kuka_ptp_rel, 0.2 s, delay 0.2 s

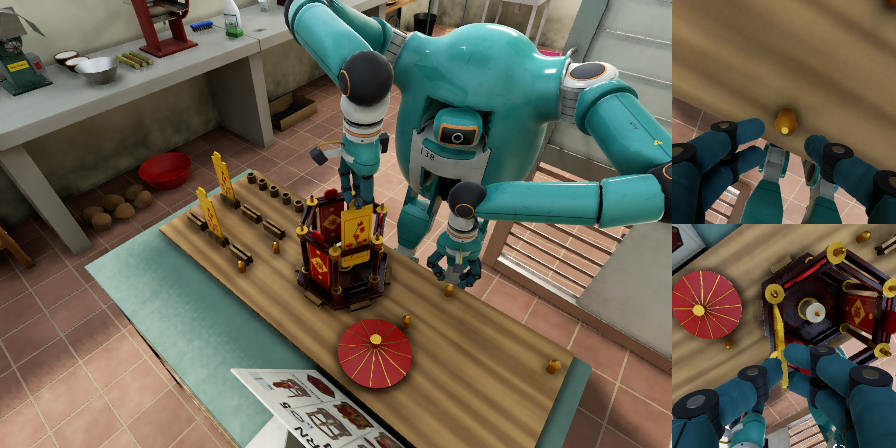R joints 125 39 -97 73 -58 91 3, 500 -60 327, -5 -7 -100, -62 -78 9, 0, tips 0 -8 145, 12 8 146, -12 8 147. L joints 89 52 -87 116 -97 78 7, 377 128 79, -2 6 -100, 25 -97 -7, 29, tips 0 24 145, 12 -22 146, -12 -22 147. Torso joints 475. Base. Camera 960 189 776, -60 -39 -70, -52 85 -2

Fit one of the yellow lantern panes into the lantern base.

R: PTP_REL {A1 -2.35, A2 -0.52, A3 -1.02, A4 1.34, A5 -1.69, A6 -3.06, A7 0.85}
R: GRIP(0.5)
L: PTP_REL {A1 -0.01, A2 -0.05, A3 -0.01, A4 -0.10, A5 0.02, A6 0.00, A7 -0.05}
L: GRIP(29.2)
